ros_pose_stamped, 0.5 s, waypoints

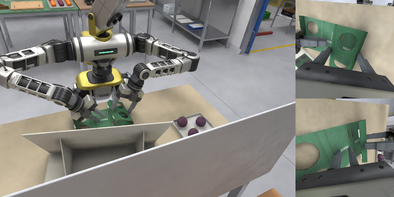R 366 -104 24, -2 67 -74, -3 74 67, 23. L 362 1 43, 1 -45 -89, -2 89 -45, 82. Base. Camera 1113 -237 712, -71 35 -61, 39 92 7
right_pose: {position: {x: 0.3662, y: -0.1037, z: 0.0242}, orientation: {x: 0.016, y: -0.933, z: -0.359, w: 0.004}}
right_gripper: {position: 0.0225}
left_pose: {position: {x: 0.3624, y: 0.0006, z: 0.0429}, orientation: {x: -0.011, y: 0.973, z: -0.229, w: 0.004}}
left_gripper: {position: 0.0822}
base: {forward: 0.0000, left: 0.0000, turn_left: 0.000}

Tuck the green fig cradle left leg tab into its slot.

right_pose: {position: {x: 0.3648, y: -0.1016, z: 0.0151}, orientation: {x: 0.016, y: -0.934, z: -0.357, w: 0.009}}
right_gripper: {position: 0.0244}
left_pose: {position: {x: 0.3627, y: 0.0027, z: 0.0398}, orientation: {x: -0.011, y: 0.975, z: -0.223, w: 0.002}}
left_gripper: {position: 0.0818}
base: {forward: 0.0000, left: 0.0001, turn_left: 0.000}
